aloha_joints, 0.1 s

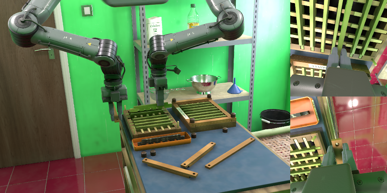R joints 46 38 -96 112 -69 -44 157, 250 -150 115, 0 0 -100, 0 -100 0, 19. L joints 47 15 -116 113 -72 -52 99, 125 60 105, 0 0 -100, -100 1 0, 7. Torso joints 693. Base. Camera 1414 -254 594, -93 18 -33, 21 98 -5
[0.828, 0.266, -2.023, 1.975, -1.263, -0.911, 1.724, 0.07, 0.799, 0.668, -1.670, 1.958, -1.209, -0.771, 2.747, 0.20, 0.693, 0.000, 0.000, 0.000]

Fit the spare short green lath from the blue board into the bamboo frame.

[0.778, 0.230, -2.048, 1.896, -1.187, -0.937, 1.661, 0.00, 0.800, 0.667, -1.670, 1.957, -1.208, -0.770, 2.746, 0.00, 0.693, 0.000, 0.000, 0.000]
